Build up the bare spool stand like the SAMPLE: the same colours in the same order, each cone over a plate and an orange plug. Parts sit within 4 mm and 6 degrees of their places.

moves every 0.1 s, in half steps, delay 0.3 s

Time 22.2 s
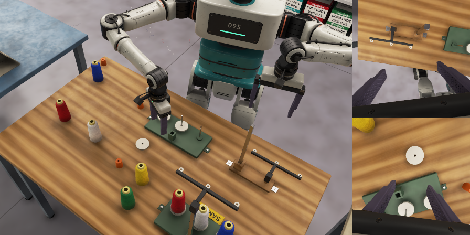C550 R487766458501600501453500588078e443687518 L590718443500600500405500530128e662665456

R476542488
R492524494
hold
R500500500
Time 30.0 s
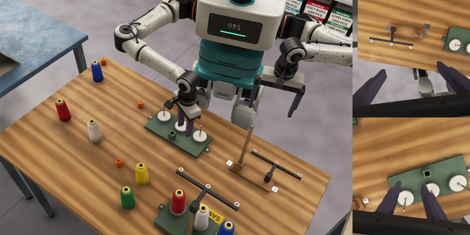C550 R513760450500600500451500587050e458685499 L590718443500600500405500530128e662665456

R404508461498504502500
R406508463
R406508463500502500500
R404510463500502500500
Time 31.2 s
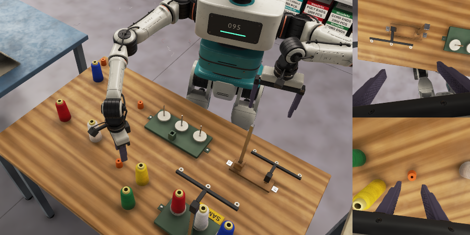C550 R453770426501600500455500589050e457691501 L590718442500600500405500530128e662665456

hold
hold
hold
R500516498
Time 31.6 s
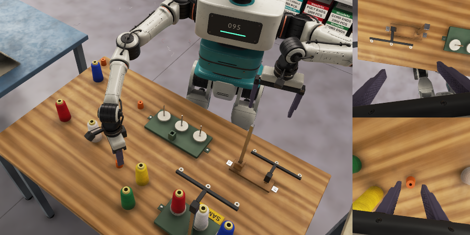C550 R450774425500600500455500590050e460694499 L590718443500600500405500530128e662665456

R500534496
R500544496
R500544498
R500534500
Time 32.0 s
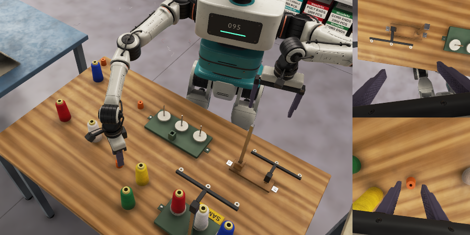C550 R450776425500600500455500590050e460695498 L590718443500600500405500530128e662665456

R500522500
R500510500
hold
hold
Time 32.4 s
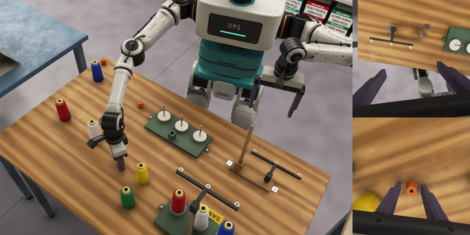C550 R450785424500600500455500590050e464699496 L590718443500600500405500530128e662665456

R498500500500500500462
hold
hold
hold
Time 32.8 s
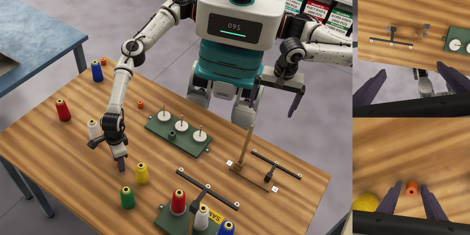C550 R450785424500600500455500590050e464700496 L590718443500600500405500530128e662665456

hold
hold
hold
hold
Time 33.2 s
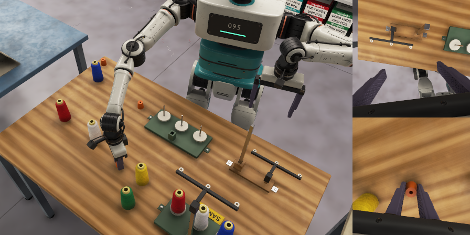C550 R450785424500600500455500590027e464700496 L590718443500600500405500530128e662665456

R504476504
R508454512
R520444530
R536448548
R546450562e442462558
R552454572502498498500
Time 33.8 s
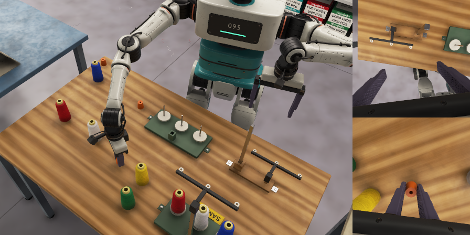C550 R452779426500600500455500590027e460697499 L590718442500600500405500530128e662665456

R556460576
R558462576
R556464576502498498500
R556464574
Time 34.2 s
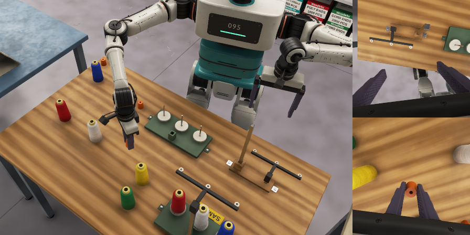C550 R462768440499600499455500589027e447689512 L590718443500600500405500530128e662665456

R558466576
R558466576
R558468576
R558472576502498498500e490484526 Le500500500
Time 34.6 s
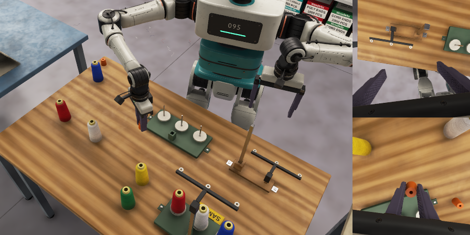C550 R474760457499600499454501589027e440686523 L590718443500600500405500530128e662665456

R556480576
R554492574
R542508556
R526522532
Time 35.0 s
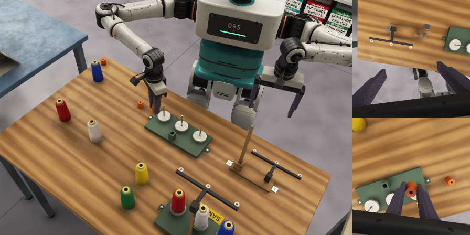C550 R486754474500600499453501588027e437683531 L590718443500600500405500530128e662665456

R512520514
hold
R502502502
hold
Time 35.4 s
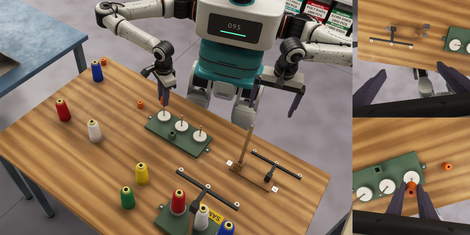C550 R494756485500600500453500588027e436683533 L590718443500600500405500530128e662665456

hold
R500508500502498498500
R500516500
R500520500502500498500
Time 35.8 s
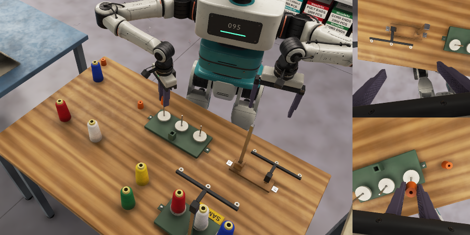C550 R494757485500600500453500588027e436684533 L590718443500600500405500530128e662665456

R500522500
R500534500
R500548500
R500560500
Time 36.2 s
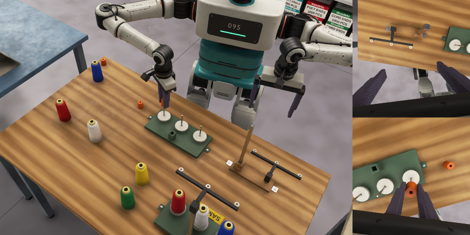C550 R494760485502600501452500588027e436685533 L590718443500600500405500530128e662665456

R500564500
R500550500e502514496
R500530500
R500514500
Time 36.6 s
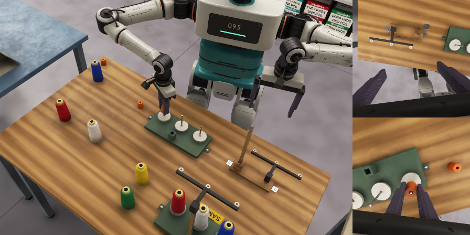C550 R494772485502600502452499588027e436689532 L590718442500600500405500530128e662665456

hold
hold
hold
R500502500500500500517
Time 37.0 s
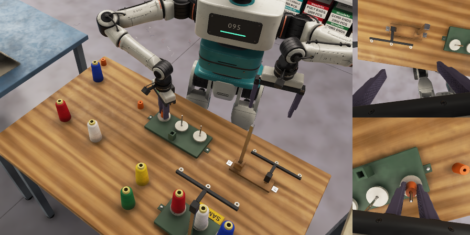C550 R494777485502600501453500588027e437692531 L590718443500600500405500530128e662665456

hold
hold
hold
hold
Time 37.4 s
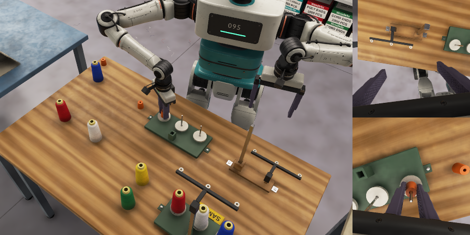C550 R494777485502600501453500588027e437692531 L590718443500600500405500530128e662665456

hold
hold
hold
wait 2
R500486500
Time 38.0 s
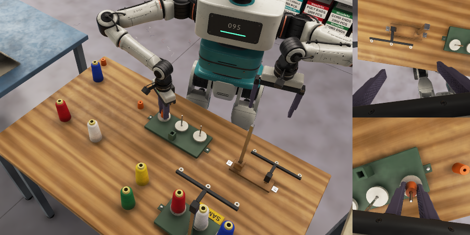C550 R494778485502600501453500588037e437692531 L590718443500600500405500530128e662665456

R500462500
R498436500500500500506
R498414500
R488416502
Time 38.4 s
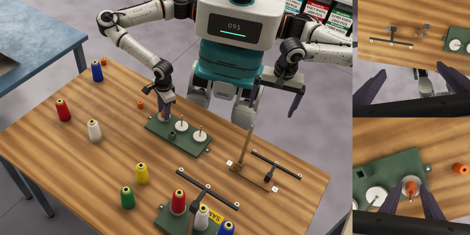C550 R494777485502600501452500588044e437692531 L590718443500600500405500530128e662665456

R474436504500498500500
R454470504
R436506508500498502500
R428534518500496502500
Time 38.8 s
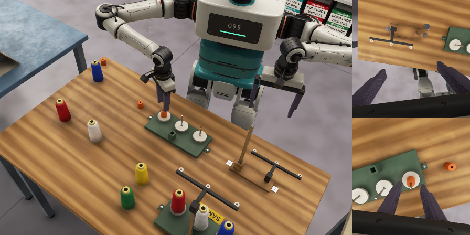C550 R493760485502600501452500588050e435685534 L590718442500600500405500530128e662665456

R430550534500496502500
R436554550
R448552564500498502500
R464546566500496502500
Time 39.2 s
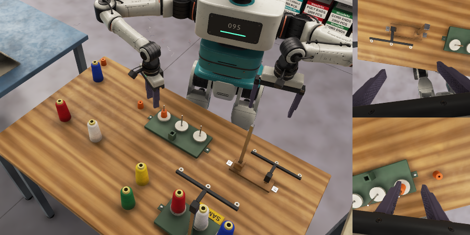C550 R480759487501600500450500587050e433685546 L590718442500600500405500530128e662665456

R476536554
R484524536
R492510516
hold
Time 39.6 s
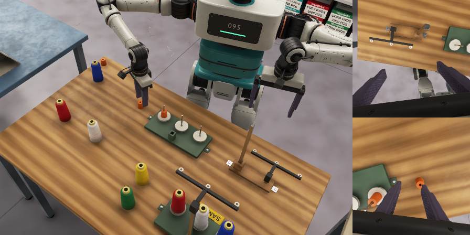C550 R468771500500600500448500586050e432687564 L590718443500600500405500530128e662665456

hold
R500518500
R500536500
R500544500
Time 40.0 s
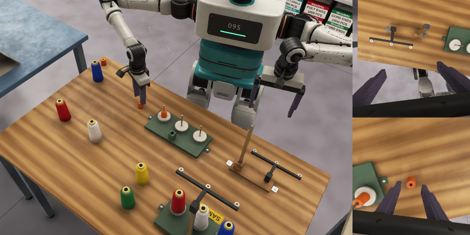C550 R466774505500600500448500586050e433687569 L590718443500600500405500530128e662665456

R500542498
R500532500
R500522500
R500510500
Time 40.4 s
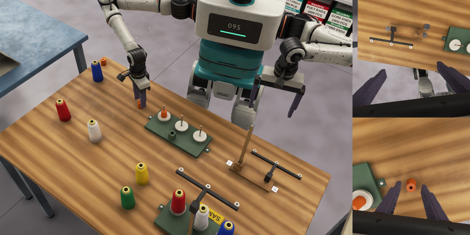C550 R466780505500600500448500586050e433688567 L590718443500600500405500530128e662665456

hold
hold
R500500500498500500462
hold
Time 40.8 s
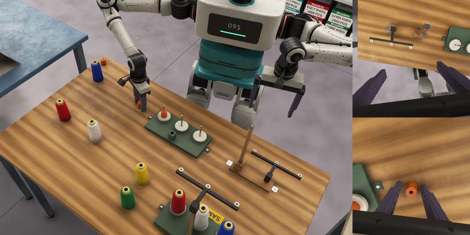C550 R466786505500600500448500586050e433690565 L590718443500600500405500530128e662665456

R500500500
hold
hold
hold
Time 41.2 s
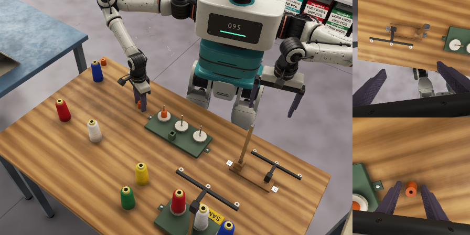C550 R466786505500600500448500586050e433690566 L590718443500600500405500530128e662665456

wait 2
R502472498
R504442498
R512422494
R522414484502498500500
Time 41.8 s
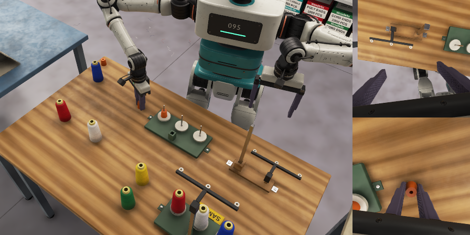C550 R466786505500600500448500586027e433690566 L590718443500600500405500530128e662665456

R538416472e494484458 Le500500500
R552424462502498500500
R562438454
R572454450500498500500
